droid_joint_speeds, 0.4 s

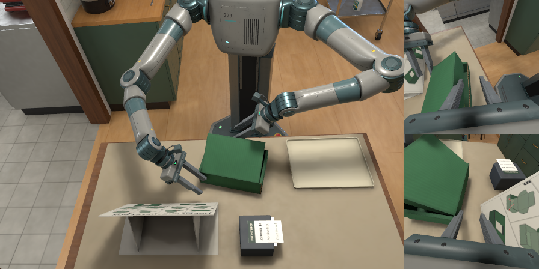R joints 71 23 -73 62 -75 68 -63, 746 -32 68, -2 64 -77, 100 3 0, 50. L joints 89 48 -101 119 -79 40 -26, 527 64 143, 3 -67 -74, -100 -4 0, 49. Torso joints 745. Base. Camera 1316 251 1138, -58 -25 -77, -28 96 -10

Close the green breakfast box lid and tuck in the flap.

[0.00, 0.00, 0.00, 0.00, 0.00, 0.00, 0.00, 0.61, -0.08, 0.00, -0.04, 0.03, -0.13, -0.07, 0.05, 0.61, 0.000, 0.000, 0.000, 0.000]
